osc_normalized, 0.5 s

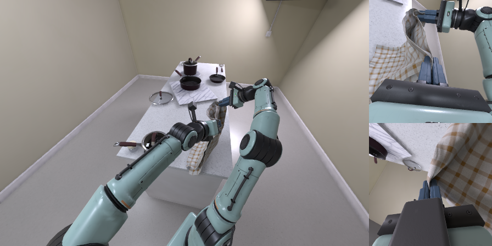R 244 -648 1209, 73 2 -68, -45 77 -46, 7. L 155 -430 1260, -4 -91 -42, -82 -21 53, 7. Camera 10 -61 1623, 48 -54 -69, -75 -67 0

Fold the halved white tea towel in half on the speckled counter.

[-0.059, -0.088, 0.015, -0.099, -0.055, -0.032, 0.84, -0.066, -0.069, -0.032, 0.000, 0.000, 0.000, 0.88]
